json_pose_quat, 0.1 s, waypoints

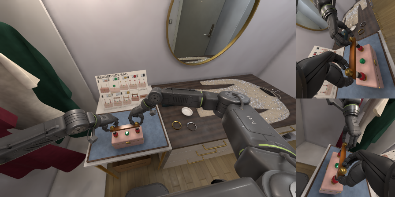R 436 -2 1053, -25 7 -97, 29 96 0, 30, tips 12 18 104, 20 61 105, 6 60 106, -8 33 56, -18 33 50. L 431 132 1053, 8 6 -100, -60 80 0, 29, tips 12 -18 104, 20 -61 105, 5 -60 105, -8 -33 55, -18 -32 50. Base. Camera 134 -14 1539, 70 -12 -71, -17 -98 0
{"right": {"position": [0.436, -0.002, 1.053], "rotation": [0.130, -0.144, -0.981, -0.018], "gripper": 0.030, "thumb": [0.012, 0.018, 0.104], "index": [0.020, 0.061, 0.105], "middle": [0.006, 0.060, 0.106], "ring": [-0.008, 0.033, 0.056], "little": [-0.018, 0.033, 0.050]}, "left": {"position": [0.431, 0.132, 1.053], "rotation": [0.046, -0.316, 0.948, 0.017], "gripper": 0.029, "thumb": [0.012, -0.018, 0.104], "index": [0.020, -0.061, 0.105], "middle": [0.005, -0.060, 0.105], "ring": [-0.008, -0.033, 0.055], "little": [-0.018, -0.032, 0.050]}, "base": [0.000, 0.000, 0.000]}

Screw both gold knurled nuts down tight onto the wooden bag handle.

{"right": {"position": [0.435, -0.002, 1.052], "rotation": [0.063, 0.172, -0.983, 0.010], "gripper": 0.018, "thumb": [0.012, 0.024, 0.104], "index": [0.020, 0.054, 0.106], "middle": [0.006, 0.053, 0.106], "little": [-0.017, 0.033, 0.050]}, "left": {"position": [0.431, 0.132, 1.054], "rotation": [-0.017, -0.579, 0.815, -0.012], "gripper": 0.019, "thumb": [0.012, -0.023, 0.104], "index": [0.020, -0.054, 0.105], "middle": [0.005, -0.056, 0.105], "little": [-0.017, -0.032, 0.050]}}
